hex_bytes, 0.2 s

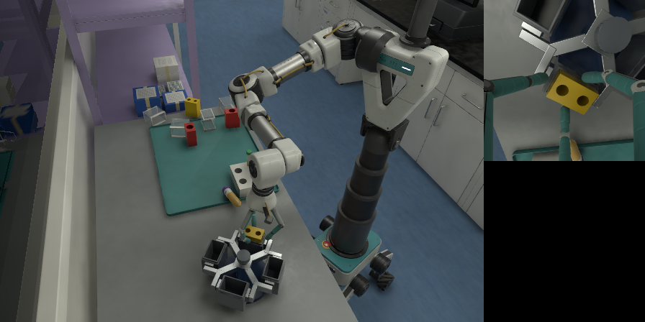R 55 932 708, -4 100 2, -95 -4 32, 55, tips 0 -33 199, 30 18 199, -30 18 199. Base. Camera 1054, 1 66 75, 100 -1 0

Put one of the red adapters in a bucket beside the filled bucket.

7E981279E800800800AF68007F38047FC7EE800800800800800800800
